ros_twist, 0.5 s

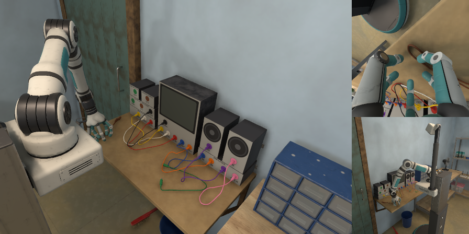R 395 329 28, 10 -36 -93, 99 -3 12, 59, tips 0 -38 147, 36 -11 147, 22 31 147, -22 30 147, -36 -12 147. Base. Camera -96 -623 853, 63 55 -55, 69 -72 7

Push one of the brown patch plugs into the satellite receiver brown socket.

twist: {linear: {x: 0.060, y: -0.015, z: -0.001}, angular: {x: 0.00, y: 0.00, z: 0.00}}
gripper: {position: 0.059}
thumb: {thumb_x: 0.000, thumb_y: 0.000, thumb_z: 0.000}
index: {index_x: 0.000, index_y: 0.000, index_z: 0.000}
middle: {middle_x: 0.000, middle_y: 0.000, middle_z: 0.000}
ring: {ring_x: 0.000, ring_y: 0.000, ring_z: 0.000}
little: {little_x: 0.000, little_y: 0.000, little_z: 0.000}
cmd_vel: {linear: {x: 0.000, y: 0.000}, angular: {z: 0.000}}
